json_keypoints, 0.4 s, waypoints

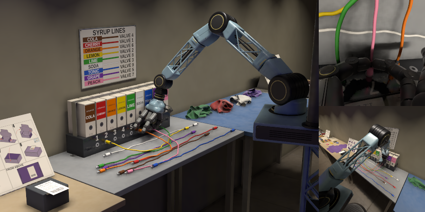R 804 -218 45, 20 16 -97, 27 94 21, 1, tips 0 -15 159, 30 111 168, 0 9 161, -30 116 165. Base. Camera -77 2043 781, 34 -91 -24, -94 -35 0
{"arm": {"points": [780.0, -236.9, 160.9, 801.5, -227.7, 42.8, 807.1, -208.1, 47.2], "thumb": [0.0, -14.8, 158.6], "index": [30.3, 110.6, 167.5], "middle": [0.0, 9.4, 160.7], "ring": [-30.3, 115.8, 164.5]}, "base": [0.0, 0.0, 0.000]}

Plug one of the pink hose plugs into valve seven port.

{"arm": {"points": [781.2, -236.0, 162.8, 801.5, -234.3, 43.2, 810.9, -200.2, 50.8], "thumb": [0.0, -21.3, 158.4], "index": [30.3, 123.7, 157.3], "middle": [0.0, 19.5, 160.0], "ring": [-30.3, 126.3, 156.0]}, "base": [0.1, 0.0, 0.000]}
